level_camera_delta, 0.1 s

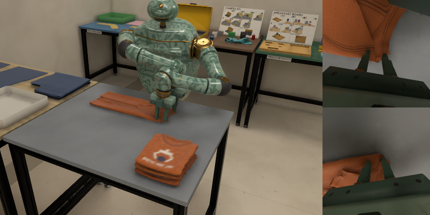R 69 669 1309, -9 99 -5, 91 6 -42, 29. L 18 669 1199, -5 100 2, 91 5 -41, 32. Base. Camera 686, 1 45 89, 100 -3 0

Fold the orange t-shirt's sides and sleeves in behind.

R500502499 L501502500500500500500
